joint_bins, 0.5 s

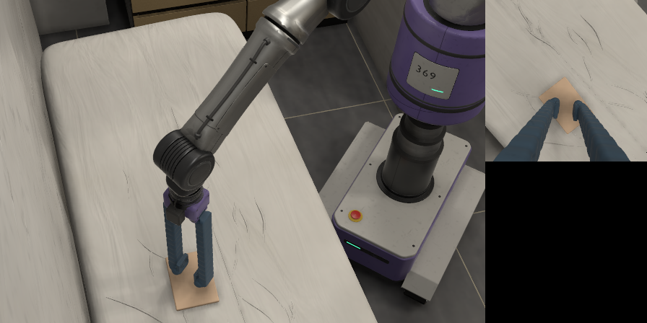R joints 16 65 60 0 54 -16, 912 -251 49, 0 0 -100, 0 100 0, 35. Torso joints 200. Camera 1551 235 1517, -52 -30 -80, -51 86 2

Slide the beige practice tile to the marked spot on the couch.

128 133 128 128 123 128 47 128
